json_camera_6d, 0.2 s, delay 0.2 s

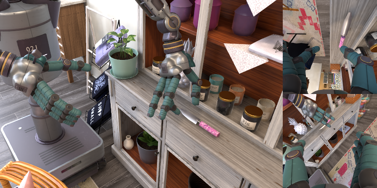R -234 -14 960, 87 35 35, -8 80 -60, 202, tips 0 -119 232, 37 116 235, 0 116 235, -37 116 235. L 192 45 1113, 24 94 24, 79 -33 52, 85, tips 0 58 232, 37 -164 207, 0 -55 234, -37 -164 207. Camera 1580, 0 -82 -58
{"right": {"position": [-0.234, -0.014, 0.960], "rotation": [0.482, -0.498, -0.720, -0.077, 0.795, -0.601], "gripper": 0.202, "thumb": [0.000, -0.119, 0.232], "index": [0.037, 0.116, 0.235], "middle": [0.000, 0.116, 0.235], "ring": [-0.037, 0.116, 0.235]}, "left": {"position": [0.192, 0.045, 1.113], "rotation": [-0.569, -0.062, 0.820, 0.787, -0.330, 0.521], "gripper": 0.085, "thumb": [0.000, 0.058, 0.232], "index": [0.037, -0.164, 0.207], "middle": [0.000, -0.055, 0.234], "ring": [-0.037, -0.164, 0.207]}}

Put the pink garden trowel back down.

{"right": {"position": [-0.234, -0.014, 0.959], "rotation": [0.483, -0.497, -0.721, -0.079, 0.795, -0.601], "gripper": 0.202, "thumb": [0.000, -0.119, 0.232], "index": [0.037, 0.116, 0.235], "middle": [0.000, 0.116, 0.235], "ring": [-0.037, 0.116, 0.235]}, "left": {"position": [0.183, 0.041, 1.109], "rotation": [-0.572, -0.078, 0.816, 0.789, -0.323, 0.522], "gripper": 0.085, "thumb": [0.000, 0.058, 0.232], "index": [0.037, -0.164, 0.207], "middle": [0.000, -0.055, 0.235], "ring": [-0.037, -0.163, 0.207]}}
